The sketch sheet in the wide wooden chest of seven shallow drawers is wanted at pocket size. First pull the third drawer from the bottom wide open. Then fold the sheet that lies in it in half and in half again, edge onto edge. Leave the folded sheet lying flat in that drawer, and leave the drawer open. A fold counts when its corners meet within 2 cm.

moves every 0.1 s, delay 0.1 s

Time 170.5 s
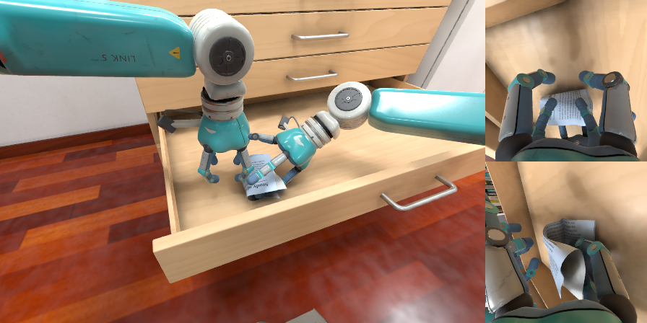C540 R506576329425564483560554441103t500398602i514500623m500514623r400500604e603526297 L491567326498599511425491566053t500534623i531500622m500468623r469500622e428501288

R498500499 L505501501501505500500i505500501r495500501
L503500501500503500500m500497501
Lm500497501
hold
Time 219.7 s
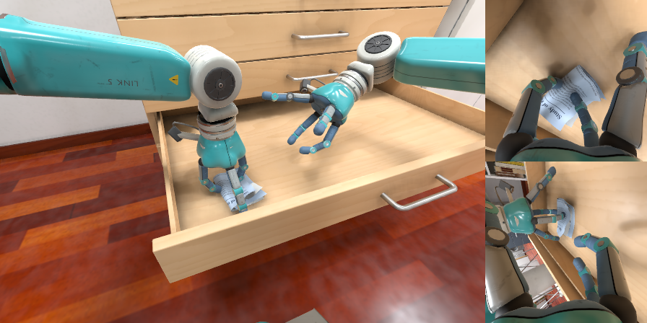C540 R524558337429558461571558459114t500398602i524500623m500525623r399500604e610515304 L490577326505600503456500590126t500595610i516500624m500417618r483500625e428504287

L498501499502500497500
L499500499502500496500
L500500500502500496500
L500500500502500497500t500500499
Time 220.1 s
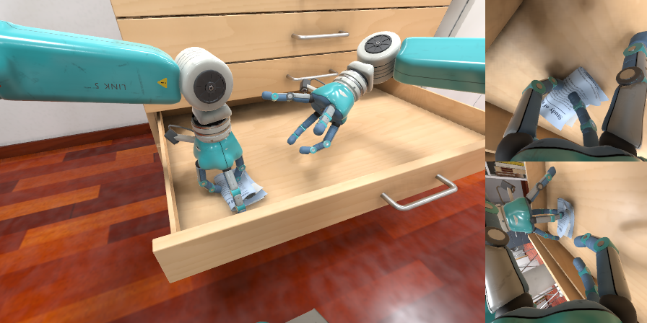C540 R524558337429558461571558459114t500398602i524500623m500525623r399500604e610515304 L489577325510599505456500590126t500595610i514500623m500417618r486500624e424505286

L500500499501500498500
Lt500501499
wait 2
Li494500500r507500499
hold
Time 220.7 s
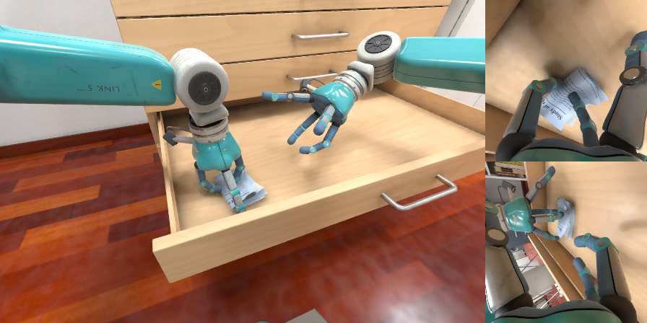C540 R524558337429558461571558459114t500398602i524500623m500525623r399500604e610515304 L489577325511599506456500590126t500596609i514500623m500417618r487500624e423505286

L500500500i495500500
hold
hold
hold
hold
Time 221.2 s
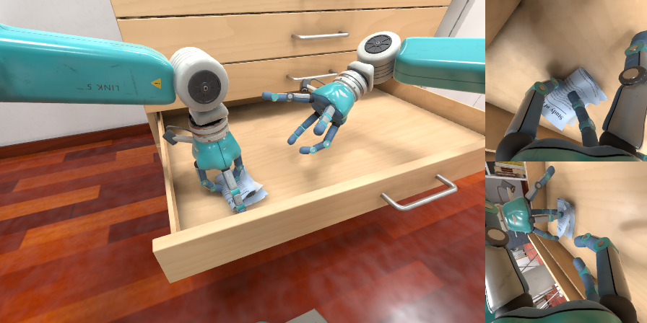C540 R524558337429559461571558459114t500398602i524500623m500525623r399500604e610515304 L489576325511599506456500590126t500596609i512500624m500417618r488500625e423505286

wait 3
L500501500
L500500500
hold
hold
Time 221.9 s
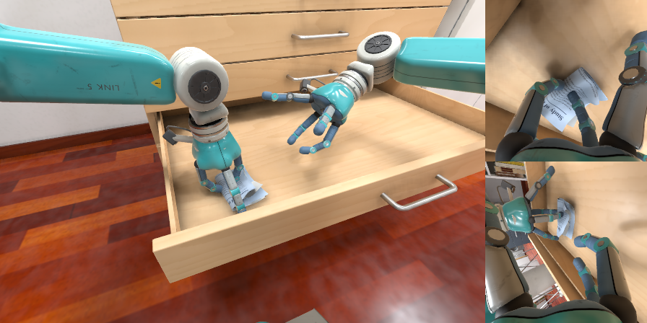C540 R524558337429558461571558459114t500398602i524500623m500525623r399500604e610515304 L489576325511599506456500590126t500596609i512500625m500417618r488500625e423505286

Li494500499
Li491500496r509500495
hold
Li492500496
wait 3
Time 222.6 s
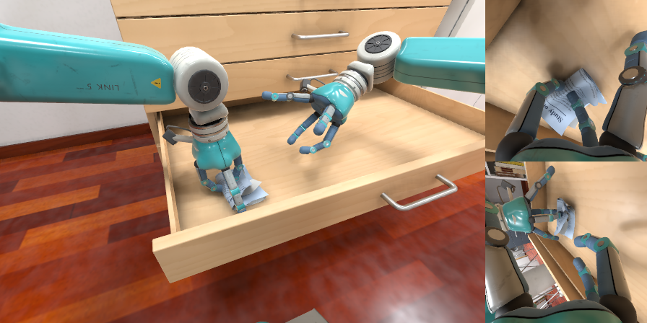C540 R524558337429558461571558459114t500398602i524500623m500525623r399500604e610515304 L489576326512599506456500590126t500596609i511500624m500417618r490500624e423505286

hold
Lr508500496
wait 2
L500499499
L500498499
Li493500497
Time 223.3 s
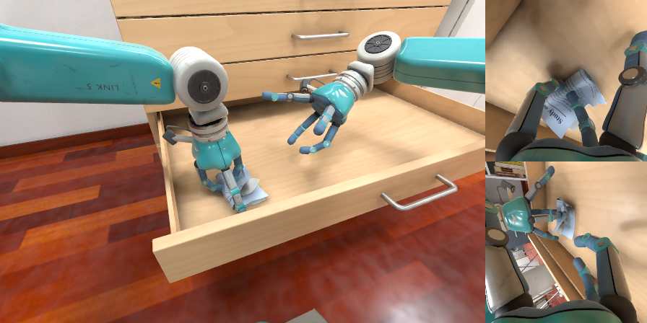C540 R524558337429558461571558459114t500398602i524500623m500525623r399500604e610515304 L489576325512599506456500590126t500596609i511500624m500417618r491500623e423505286

L500498500
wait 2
Li499500499r500500499
Li506500500r494500500
Lr494500500
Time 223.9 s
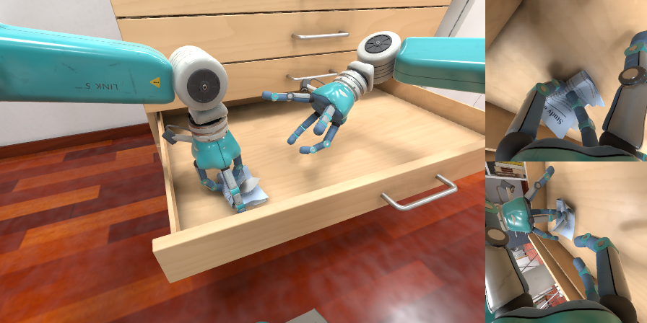C540 R524558337429558461571558459114t500398602i524500623m500525623r399500604e610515304 L489576325512599506456500590126t500596609i511500624m500417618r490500623e423505286

Li506500500r494500500
Li505500500r494500500
Lr494500500
Lr493500500
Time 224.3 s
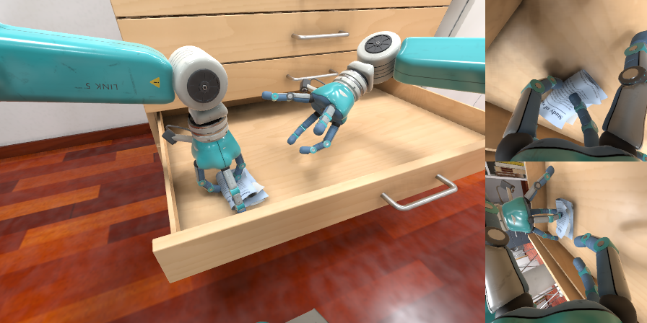C540 R524558337429558461571558459114t500398602i524500623m500525623r399500604e610515304 L489576325512599506456500590126t500596609i517500624m500417618r484500623e423505286

Lr494500500
hold
hold
hold
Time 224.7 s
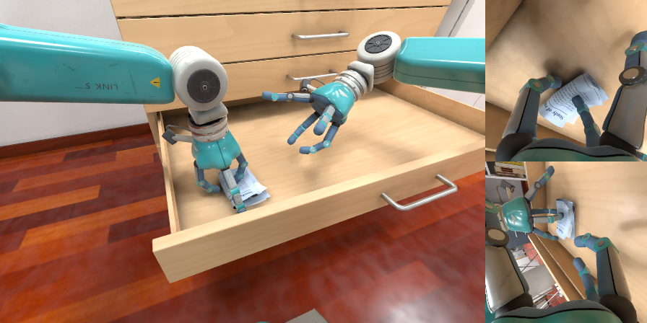C540 R524558337429558461571558459114t500398602i524500623m500525623r399500604e610515304 L489576325512599506456500590126t500596609i518500624m500417618r478500623e423505286

L500496500
L500494500
L500493500
L500492499
L500490500
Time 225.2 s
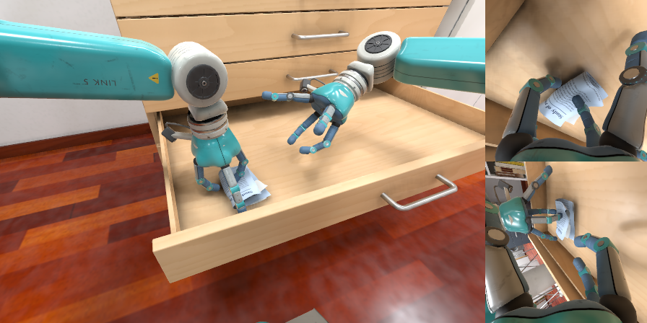C540 R524558337429558461571558459114t500398602i524500623m500525623r399500604e610515304 L489574325512599506456500590126t500596609i518500624m500417618r477500623e422504287

L500488500
L500486499
L500486499
L501486500
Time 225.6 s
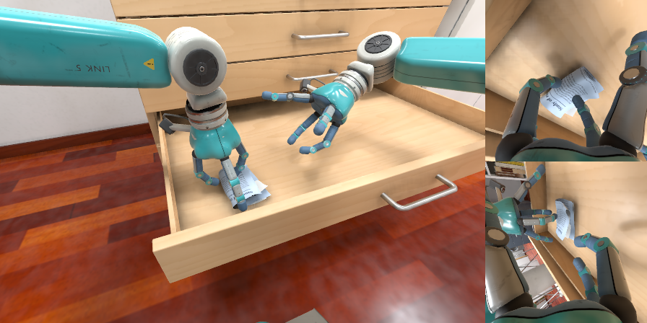C540 R524558337429558461571558459114t500398602i524500623m500525623r399500604e610515304 L489569325512599506456500590126t500596609i518500624m500417618r477500623e421501288

L500487500
L500492500
hold
hold
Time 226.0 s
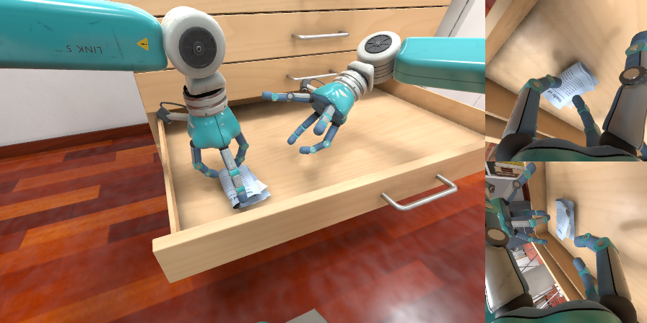C540 R524558337429558461571558459114t500398602i524500623m500525623r399500604e610515304 L490565325512599506456500590126t500596609i518500624m500417618r477500623e420500288

L499498502504500502500
L497497504508500504500
L496496505511500505500
L495496506513500506500
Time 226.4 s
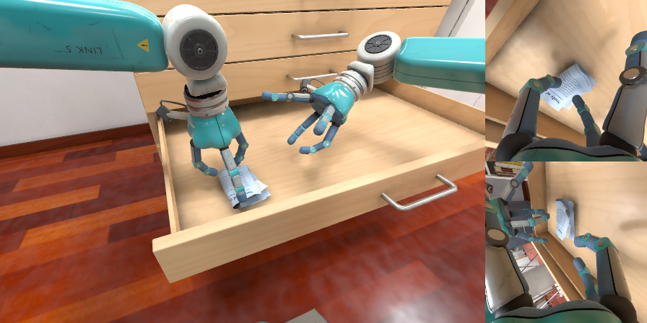C540 R524558337429558461571558459114t500398602i524500623m500525623r399500604e610515304 L489565327508599514456491589126t500596609i518500624m500417618r477500623e420499289

L495496506514500507500
L496497505513500507500
L497497504511500506500
L498497503509500504500
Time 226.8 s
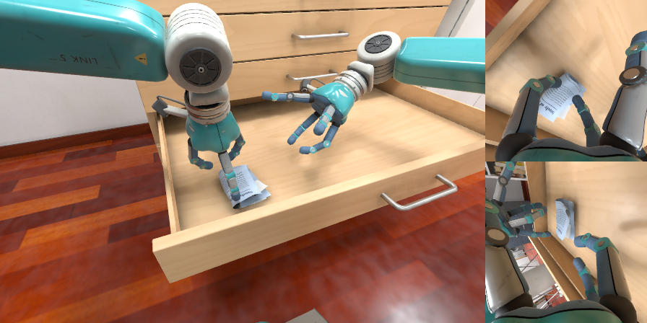C540 R524558337429558461571558459114t500398602i524500623m500525623r399500604e610515304 L486564330498594533458469585126t500596609i518500624m500417618r477500623e421497290

L498498501506500502500
L499499500502500501500
hold
hold
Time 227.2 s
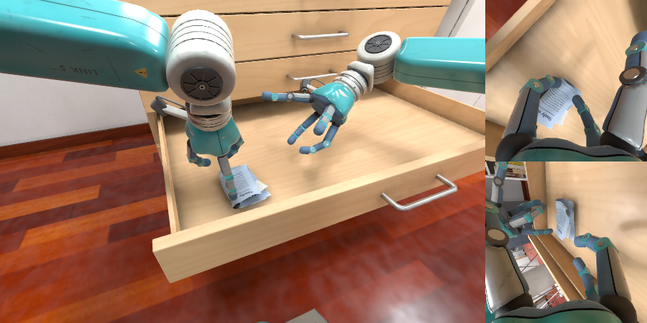C540 R524558337429558461571558459114t500398602i524500623m500525623r399500604e610515304 L486564331495592539459462583126t500596609i518500624m500417618r477500623e421497290

L500502502
L500505504
L501507504e504500500
L502507503
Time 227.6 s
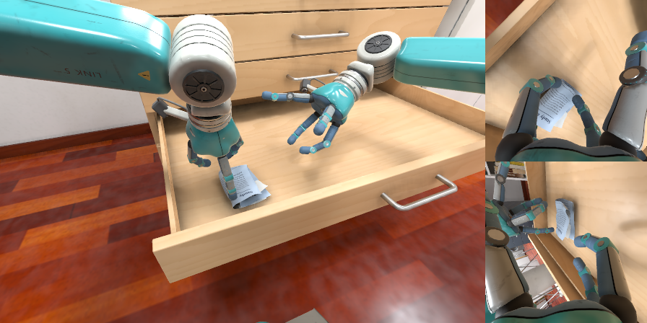C540 R524558337429558461571558459114t500398602i524500623m500525623r399500604e610515304 L486565332495592539459462583126t500596609i518500624m500417618r477500623e421498290

L502506501
L502506500
L502504501
L501503501
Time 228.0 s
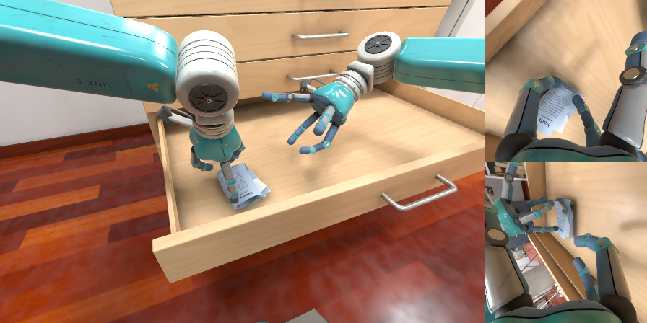C540 R524558337429558461571558459114t500398602i524500623m500525623r399500604e610515304 L487569333495592539459463583126t500596609i518500624m500417618r477500623e424499289

L500502500
L500500499
hold
hold
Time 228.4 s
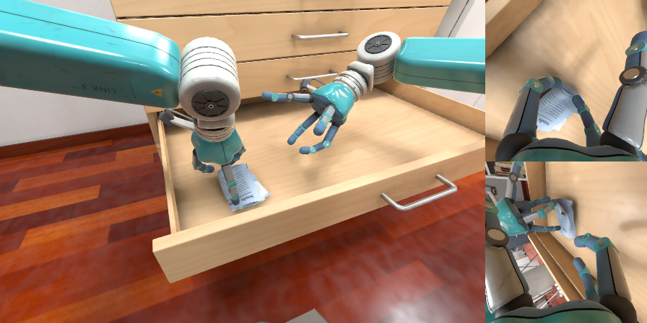C540 R524558337429558461571558459114t500398602i524500623m500525623r399500604e610515304 L487570333495592539459463583126t500596609i518500624m500417618r477500623e424499289

L500499500
L500500500
L500501499
L500501499
hold
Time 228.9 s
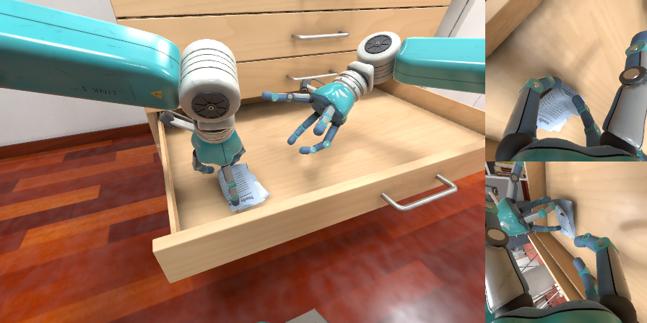C540 R524558337429558461571558459114t500398602i524500623m500525623r399500604e610515304 L487570333495592539459463583126t500596609i518500624m500417618r477500623e424500289

hold
hold
L500500500
hold
hold
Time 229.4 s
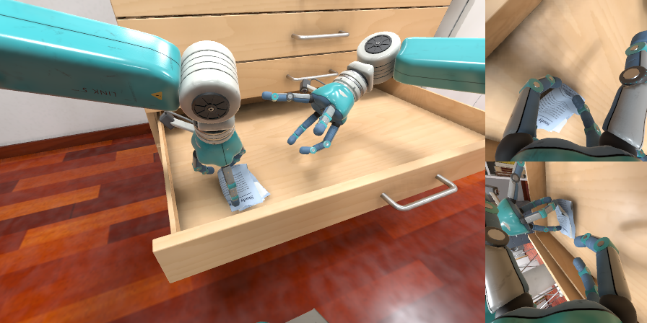C540 R524558337429558461571558459114t500398602i524500623m500525623r399500604e610515304 L487571333495592539459463583126t500596609i518500624m500417618r477500623e424500289

hold
L500497499
L499493499
L499490499
L499488499
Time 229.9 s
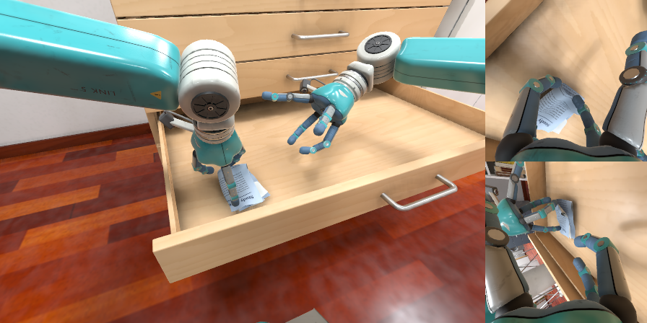C540 R524558337429558461571558459114t500398602i524500623m500525623r399500604e610515304 L486569333495592539459463583126t500596609i518500624m500417618r477500623e423499289

L498485499
L498483499
L499483499
L500484498
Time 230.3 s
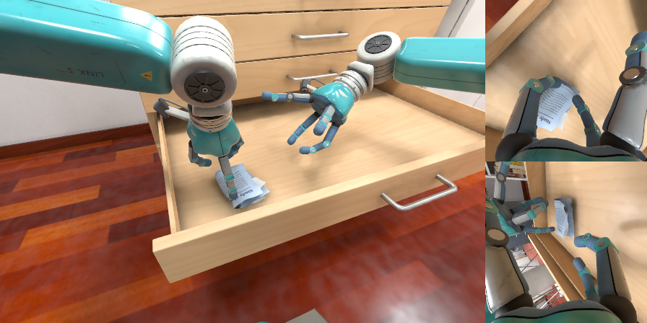C540 R524558337429558461571558459114t500398602i524500623m500525623r399500604e610515304 L486563332495592539459462583126t500596609i518500624m500417618r477500623e421496290

L499489499
hold
hold
hold
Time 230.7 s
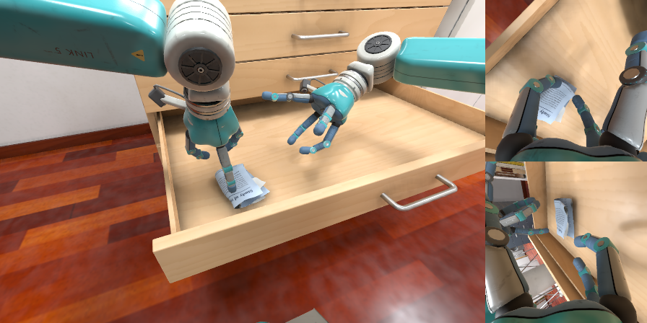C540 R524558337429558461571558459114t500398602i524500623m500525623r399500604e610515304 L485560332495592539459462583126t500596609i518500624m500417618r477500623e420495291

R505496502 L505500500498499499500
R511494505 L510502500495497497500
R513494506 L514504499492496495500
R513494506 L516505499491496493500
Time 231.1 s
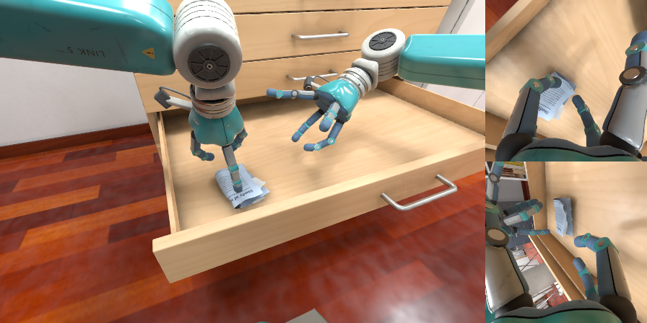C540 R528557339429558461571558459114t500398602i524500623m500525623r399500604e611513304 L489562332498595532454470584126t500596609i518500624m500417618r477500623e424496290

R513494506 L517505500490495493500
R512494506 L517505500490495493500
R507496503 L517505500491495494500
L516505500491495494500
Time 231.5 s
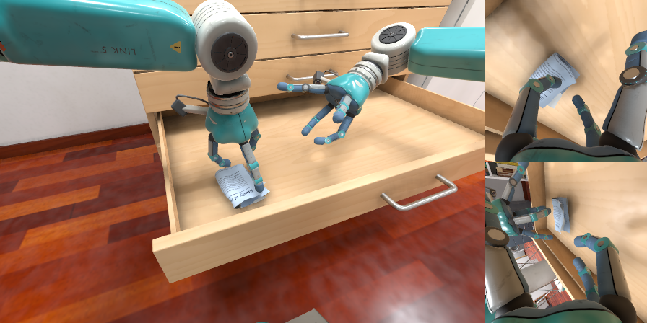C540 R532555341429558461570558459114t500398602i524500623m500525623r399500604e613511304 L497565332506598518446488583126t500596609i518500624m500417618r477500623e430499289

L515504500492496494500
L511503500494497495500
L506501499
hold
